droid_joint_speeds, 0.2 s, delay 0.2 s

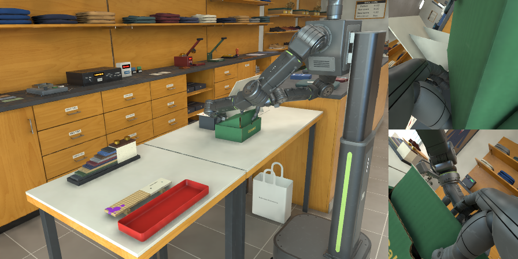R joints 16 18 -64 101 -21 -34 47, 430 98 914, 39 33 -86, 66 55 51, 53, tips 13 6 105, 17 73 105, 3 70 105, -11 66 102, -23 68 92. L joints 34 24 -35 49 101 -60 -109, 570 154 856, 29 -30 -91, -6 94 -33, 65, tips 13 -1 105, 17 -78 105, 3 -78 105, -11 -78 102, -23 -79 90. Torso joints 859. Base. Camera -438 1532 1372, 63 -72 -31, -76 -65 -3

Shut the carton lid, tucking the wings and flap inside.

[0.37, 0.11, -0.22, 0.13, 0.66, -0.45, -0.14, 0.30, -0.002, -0.016, 0.000, 0.000, 0.021, -0.001, 0.000, 0.013, 0.000, 0.000, 0.009, 0.000, 0.000, 0.011, 0.000, 0.00, 0.00, 0.00, -0.01, 0.00, 0.00, 0.00, 0.20, 0.000, 0.000, 0.000, 0.000, 0.000, 0.000, 0.000, 0.000, 0.000, 0.000, 0.000, 0.000, 0.000, 0.000, 0.000, 0.000, 0.000, 0.000, 0.00]
